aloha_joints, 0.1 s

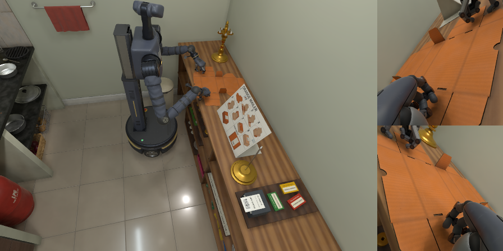R joints 11 32 -30 118 39 -60 -4, 466 -94 4, 15 14 -98, 69 69 21, 29, tips 14 16 107, 16 76 107, 6 44 75, -10 40 66, -21 39 60. L joints 0 33 -5 115 57 -65 -28, 468 210 3, 15 -14 -98, -69 70 -20, 29, tips 15 -16 107, 16 -76 107, 6 -43 75, -10 -40 66, -21 -39 59. Torso joints 627. Base. Camera 189 -1262 1186, 9 59 -80, 100 -6 7
[0.003, 0.577, -0.085, 2.012, 0.995, -1.130, -0.497, 0.30, 0.015, -0.016, 0.107, 0.016, -0.076, 0.107, 0.006, -0.043, 0.075, -0.010, -0.040, 0.066, -0.021, -0.039, 0.059, 0.196, 0.561, -0.520, 2.065, 0.676, -1.039, -0.076, 0.30, 0.014, 0.016, 0.107, 0.016, 0.076, 0.107, 0.006, 0.044, 0.075, -0.010, 0.040, 0.066, -0.021, 0.039, 0.060, 0.627, 0.000, 0.000, 0.000]

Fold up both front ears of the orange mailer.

[0.002, 0.574, -0.087, 2.021, 0.992, -1.130, -0.487, 0.29, 0.017, -0.017, 0.106, 0.016, -0.076, 0.107, 0.006, -0.044, 0.074, -0.011, -0.040, 0.066, -0.021, -0.039, 0.060, 0.199, 0.554, -0.522, 2.072, 0.668, -1.046, -0.064, 0.29, 0.018, 0.017, 0.106, 0.016, 0.076, 0.107, 0.006, 0.044, 0.074, -0.010, 0.040, 0.066, -0.021, 0.040, 0.060, 0.626, 0.000, 0.000, 0.000]
